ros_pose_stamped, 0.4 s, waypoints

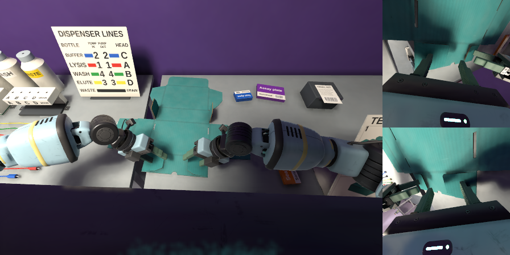R 379 1 39, 3 58 -82, -4 -81 -58, 64. L 383 137 40, -4 -58 -81, -4 -81 58, 64. Base. Head 2 56. Camera 146 3 591, 56 2 -83, 4 -100 0
right_pose: {position: {x: 0.3795, y: 0.0006, z: 0.0395}, orientation: {x: -0.952, y: 0.025, z: -0.007, w: 0.304}}
right_gripper: {position: 0.0642}
left_pose: {position: {x: 0.3830, y: 0.1373, z: 0.0399}, orientation: {x: 0.952, y: -0.025, z: -0.011, w: 0.305}}
left_gripper: {position: 0.0639}
base: {forward: 0.0000, left: 0.0000, turn_left: 0.000}
head: {pan: 0.036, tilt: 0.972}

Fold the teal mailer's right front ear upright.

right_pose: {position: {x: 0.3797, y: -0.0133, z: 0.0585}, orientation: {x: -0.975, y: 0.026, z: -0.004, w: 0.220}}
right_gripper: {position: 0.0844}
left_pose: {position: {x: 0.3845, y: 0.1514, z: 0.0607}, orientation: {x: 0.975, y: -0.026, z: -0.009, w: 0.219}}
left_gripper: {position: 0.0845}
base: {forward: 0.0000, left: -0.0002, turn_left: 0.000}
